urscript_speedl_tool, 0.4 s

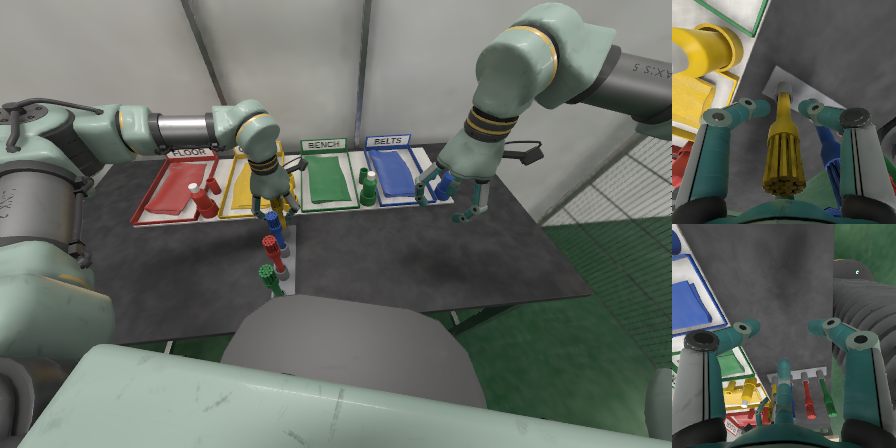R 215 325 307, 0 100 0, -59 0 -80, 62, tips 0 -39 146, 33 20 146, -34 19 146. L -151 456 392, 1 100 0, 91 0 -40, 38, tips 0 27 145, 23 -13 145, -23 -13 145. Base. Head 8 52. Camera 1384, 0 79 61, 100 0 0

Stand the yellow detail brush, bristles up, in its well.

speedl(in_tool([0.000, 0.000, 0.000, 0.00, 0.00, 0.00]), a=5) # right
rq_move(144) # right
set_thumb([0.000, 0.000, 0.000]) # right
set_index([0.000, 0.000, 0.000]) # right
set_middle([0.000, 0.000, 0.000]) # right
speedl(in_tool([0.000, 0.000, 0.000, 0.00, 0.00, 0.00]), a=5) # left
rq_move(196) # left
set_thumb([0.000, -0.013, 0.001]) # left
set_index([-0.010, 0.007, 0.001]) # left
set_middle([0.011, 0.004, 0.001]) # left
set_base([0.000, 0.000, 0.000])
set_head([0.00, 0.00])
